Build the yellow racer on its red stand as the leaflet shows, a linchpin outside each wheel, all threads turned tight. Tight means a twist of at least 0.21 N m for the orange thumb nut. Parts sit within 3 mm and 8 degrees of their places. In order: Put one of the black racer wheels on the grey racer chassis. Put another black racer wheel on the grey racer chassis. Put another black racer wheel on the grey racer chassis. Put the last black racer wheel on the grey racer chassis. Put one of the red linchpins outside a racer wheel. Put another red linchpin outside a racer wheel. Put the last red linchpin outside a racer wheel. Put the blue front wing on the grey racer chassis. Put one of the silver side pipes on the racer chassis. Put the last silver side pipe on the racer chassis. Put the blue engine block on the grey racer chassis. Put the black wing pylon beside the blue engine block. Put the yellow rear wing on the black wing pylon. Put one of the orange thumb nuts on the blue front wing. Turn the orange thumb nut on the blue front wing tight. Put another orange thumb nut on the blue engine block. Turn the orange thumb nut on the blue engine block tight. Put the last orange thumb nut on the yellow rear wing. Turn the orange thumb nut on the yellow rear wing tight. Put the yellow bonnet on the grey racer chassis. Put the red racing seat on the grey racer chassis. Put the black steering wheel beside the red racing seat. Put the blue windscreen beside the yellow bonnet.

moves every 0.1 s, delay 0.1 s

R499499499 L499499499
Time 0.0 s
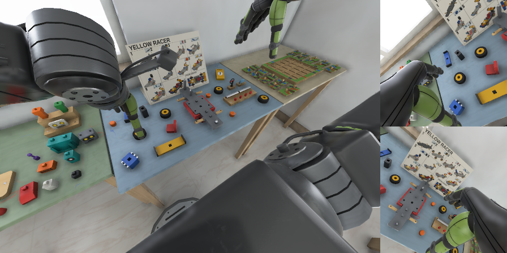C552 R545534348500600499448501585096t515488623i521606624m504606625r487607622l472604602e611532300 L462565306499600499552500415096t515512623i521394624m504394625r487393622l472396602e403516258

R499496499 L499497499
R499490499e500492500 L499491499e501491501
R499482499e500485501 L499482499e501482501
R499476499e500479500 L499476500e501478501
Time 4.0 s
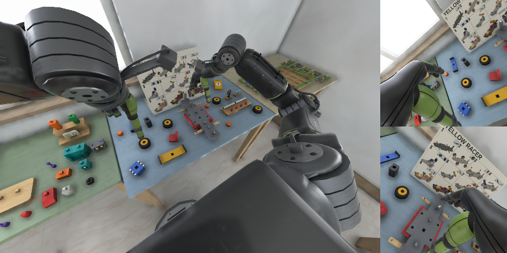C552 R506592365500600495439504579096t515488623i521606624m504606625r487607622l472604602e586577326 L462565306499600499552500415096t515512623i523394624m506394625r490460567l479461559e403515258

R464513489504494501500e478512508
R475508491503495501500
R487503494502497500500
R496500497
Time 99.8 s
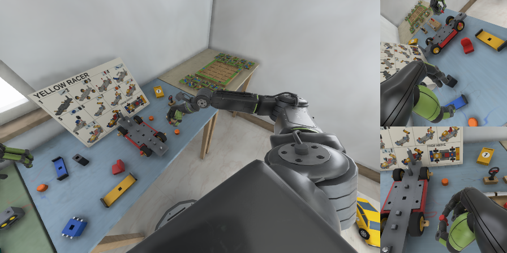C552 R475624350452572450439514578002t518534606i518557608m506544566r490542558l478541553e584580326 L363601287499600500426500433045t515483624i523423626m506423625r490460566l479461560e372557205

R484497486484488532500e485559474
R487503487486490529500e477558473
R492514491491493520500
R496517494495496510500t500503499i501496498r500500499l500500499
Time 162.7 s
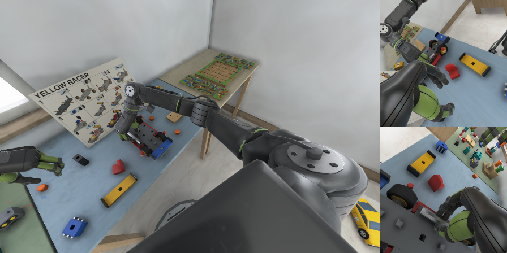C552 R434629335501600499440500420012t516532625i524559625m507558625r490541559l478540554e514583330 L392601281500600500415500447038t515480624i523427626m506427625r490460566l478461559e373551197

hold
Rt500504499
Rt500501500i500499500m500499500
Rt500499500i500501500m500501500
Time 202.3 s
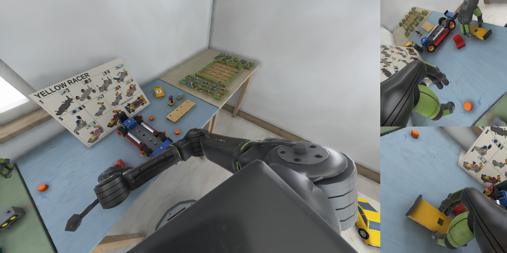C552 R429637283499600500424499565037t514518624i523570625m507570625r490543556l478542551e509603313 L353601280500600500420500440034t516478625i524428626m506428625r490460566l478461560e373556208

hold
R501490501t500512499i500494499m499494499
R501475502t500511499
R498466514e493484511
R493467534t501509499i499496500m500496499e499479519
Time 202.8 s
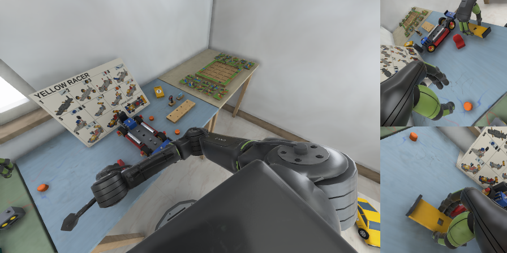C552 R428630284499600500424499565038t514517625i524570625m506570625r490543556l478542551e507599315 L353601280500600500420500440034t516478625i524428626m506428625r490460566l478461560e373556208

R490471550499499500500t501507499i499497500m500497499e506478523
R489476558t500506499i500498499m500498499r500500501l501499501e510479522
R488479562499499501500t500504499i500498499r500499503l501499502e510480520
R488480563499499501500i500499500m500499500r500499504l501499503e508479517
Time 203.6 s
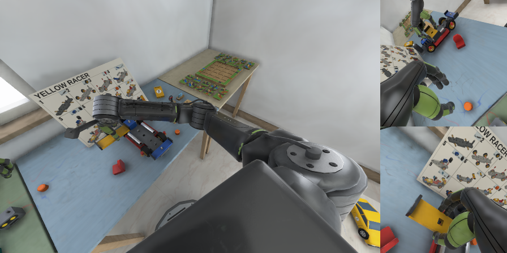C552 R418611335500600496422502562038t514517624i524570625m506570625r490542560l478540554e511580330 L353601280500600500420500440034t516478625i524428626m506428625r490460566l478461560e373556207

R488484559t501512498r500501497l500501498
R489487556500499501500t501510498i500496499m500496498
R492497545t500508499m500496499l500500499
R495510529t500507499m500497499
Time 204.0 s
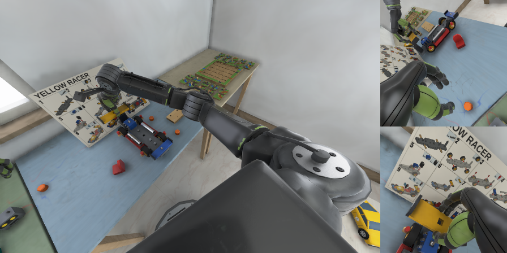C552 R413606361500600494420503560038t514518624i524570625m507570625r490543557l478542552e504571329 L353601280500600500420500440034t516478625i524428626m506428625r490460566l478461560e373556207

R498514514t500508499m499495499
R501508504t501509499
Rt501510499
hold
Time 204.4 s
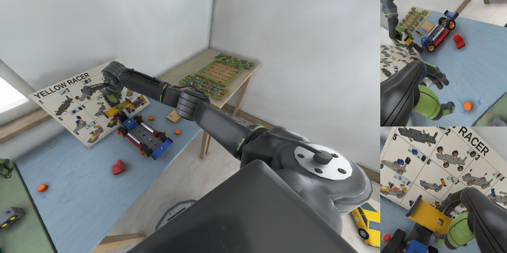C552 R411611366499600494420503560038t514517624i524570625m506570625r490543557l478541551e503571328 L353601280500600500420500440034t516478625i524428626m506428625r490460566l478461560e373556207

R501500499r499500499
Rt501509499
R501499499
Rt501508499
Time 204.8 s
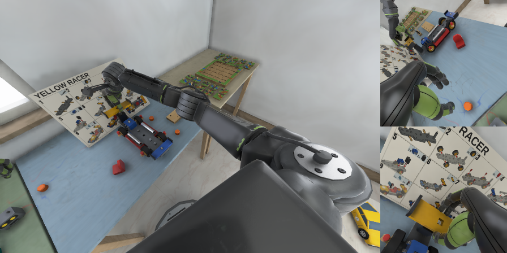C552 R411611366499600495420503560038t514517624i524570625m506570625r489543556l478541551e503571328 L353601280500600500420500440034t516478625i524428626m506428625r490460566l478461560e373556207

hold
R501498499m500496499
Rr500500501
R502498499
R502498499
hold
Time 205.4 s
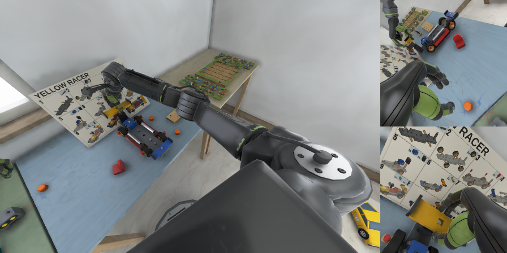C552 R411611366499600495420503560038t514517624i524570625m506570625r490543557l478541551e503571328 L353601280500600500420500440034t516478625i524428626m506428625r490460566l478461560e373556207

hold
R502499497503500499500
R503501496506501498500
R503504497
R502506498
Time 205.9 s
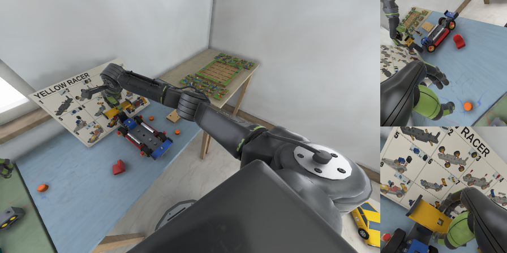C552 R412611365501600500421501561038t514517624i524570625m506570625r490543557l478541551e504573328 L353601280500600500420500440034t516478625i524428626m506428625r490460566l478461560e373556207

R502506499
R501506499
R501506500
R501507499
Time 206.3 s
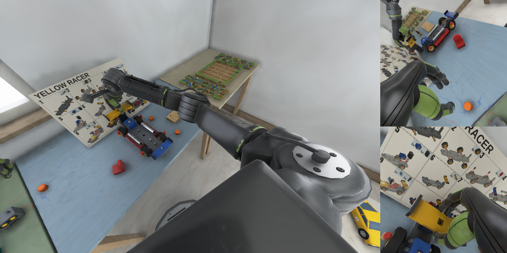C552 R412615365501600500421501561038t514517624i524570625m506570625r490543557l478541551e504574327 L353601280500600500420500440034t516478625i524428626m506428625r490460566l478461560e373556207

R502507499
R502506499
R502504500e500499500
Rm500495498
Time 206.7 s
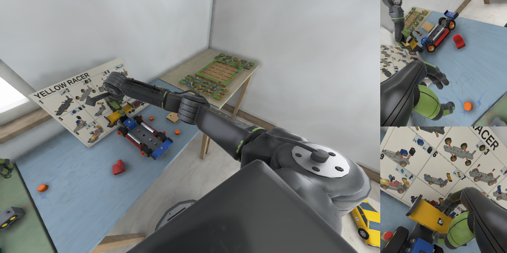C552 R412618365501600500421501561038t514517624i524571625m506571625r490543557l478541551e504575327 L353601280500600500420500440034t516478625i524428626m506428625r490460566l478461560e373556207

hold
R502499499
Rt500507499i499496499m500496498r500500499
Rt500502500i500499500m500499500r500500499
Rt500499500i500501500m500501500r500500501
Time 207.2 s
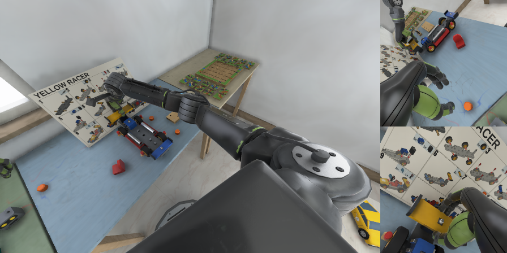C552 R412618365501600500421501561039t514517624i524571625m506571625r490543556l478541551e504574327 L353601280500600500420500440034t516478625i524428626m506428625r490460566l478461560e373556207

Rt500496500i500503500m500503500r500500501
Rt500495500i500505500m500505500
hold
Rt501500500i500504500m500504500r500500502l501499502
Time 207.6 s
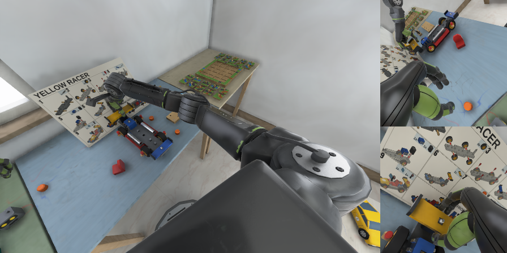C552 R412618365501600500421501561048t514513624i524576625m506576625r490542557l478541551e504575328 L353601280500600500420500440034t516478625i524428626m506428625r490460566l478461560e373556207

Rl500499503
Rm500502500r500497504l501497504
Rr500498504l501499505
Rr500500502
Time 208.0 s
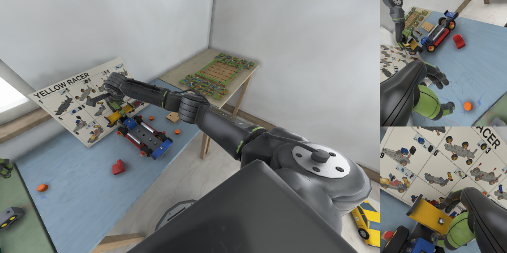C552 R412618365501600500421501561049t515514624i524578625m506579625r490540562l479539556e504575328 L353601280500600500420500440034t516478625i524428626m506428625r490460566l478461560e373556207

Rt500501500r500500502l500501503
Rr500500502l500500502
R502496500r500499503 L501501500500499500500t499501500m500499500
R502486500r500500502 L500513501500491500500e500503495
R504474499 L498528503500482500500t500502500i500499500e501505487
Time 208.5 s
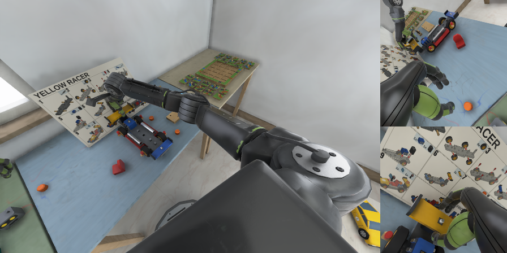C552 R412617365501600500421501561049t515515624i524578625m506579625r490540565l478539559e504573328 L353602280500600500422500438035t515478625i524428626m506428626r490460566l478461560e373557206

R517469498501499500500r500500501 L496542504500475500500
R533471497500497500500 L495549504501470500500i500499500m500499500
R548479498499495500500 L496542503501475501500
R560487497499495500500 L498530502500483501500
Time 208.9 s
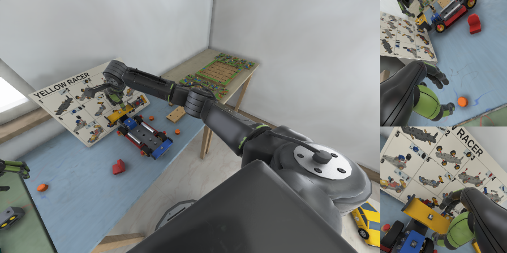C552 R421604365501600501419500559049t515515624i524578625m506579625r490540566l478539559e517573335 L351621282501600500451500413038t515479625i524427626m506427626r490460566l478461560e374562199

R567492497499494500500 L500515502500491501500
R569493497499494500500e564505510 L501504500
R569493496499494499500
R569493496499493499500 L501499499501500500500
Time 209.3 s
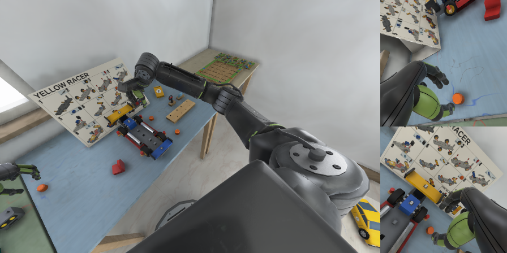C552 R449600364500600501415499552049t515515624i524578625m506579625r490540566l479539559e546576339 L350627283500600499461499408038t515479625i524427626m506427626r490460566l478461560e373563198

R567494496499493500500
R565495497498494500500
R562496497498495499500 L501498500
R556498498499495499500
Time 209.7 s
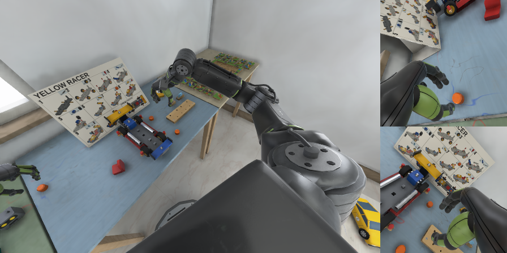C552 R478598363500600501410499544049t515515624i524578625m506579625r490540566l479539559e572574334 L349627283500600500461500408038t515479625i524427626m506427626r490460566l478461560e373563198

R543505498499496500500
R528511498499498500500
R513508499
R504503500
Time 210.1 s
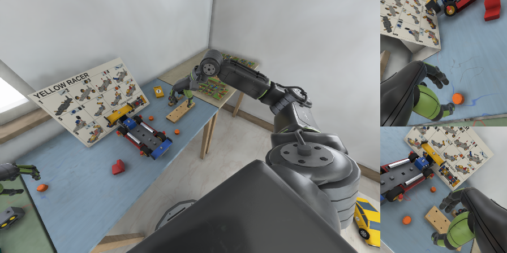C552 R494600362500600500408500540049t515515624i524578625m506579625r490540566l479539559e585572329 L349627283500600500461500408038t515479625i524427626m506427626r490460566l478461560e373563199

hold
R501499499500499500500
hold
hold
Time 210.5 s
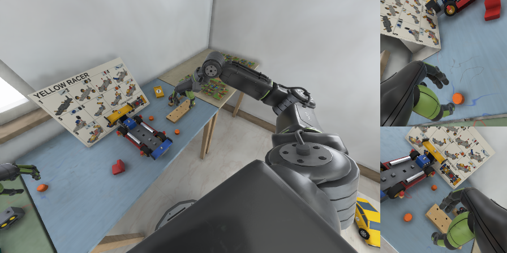C552 R494601362500600500408500539049t515515624i524578625m506579625r490540566l479539559e585572329 L349627283500600500461500408038t515479625i524427626m506427626r490460566l478461560e373563199

hold
hold
R500500500
hold
hold
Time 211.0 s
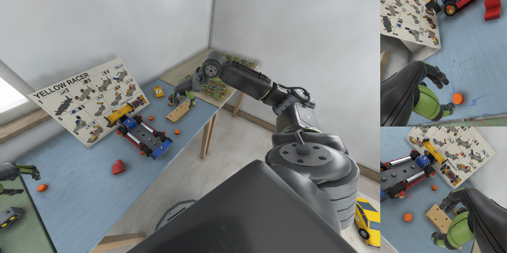C552 R494601362500600500408500539049t515515624i524578625m506579625r490540566l479539559e585573329 L349627283500600500461500408038t515479625i524427626m506427626r490460566l478461560e373563199

hold
L501509500500499500500
L500520500500498499500
L500524500500498499500
L501523500
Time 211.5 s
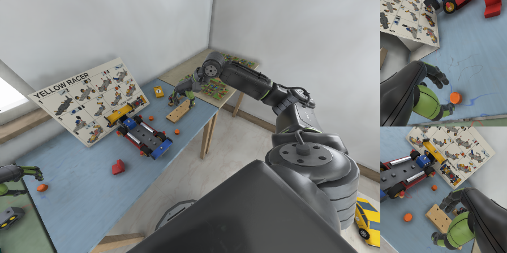C552 R494601362500600500408500539049t515515624i524578625m506579625r490540566l479539559e585573329 L349633283501600500463501407038t515480625i524427626m506427626r490460566l478461560e373566200

L501519500
L501514500
L501507499
hold
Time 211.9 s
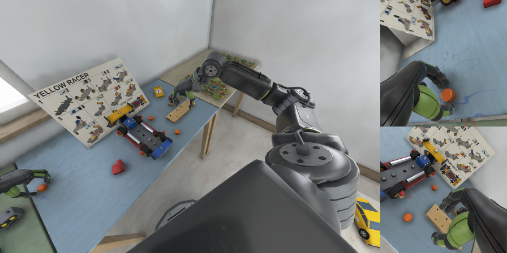C552 R494601362500600500408500539049t515515624i524578625m506579625r490540566l479539559e585573329 L350641284502600500463501407038t515480625i524427626m506427626r490460566l478461560e374570202

hold
Lt500494500i500506500m500505500
hold
Lt500494500i500506500m500506500
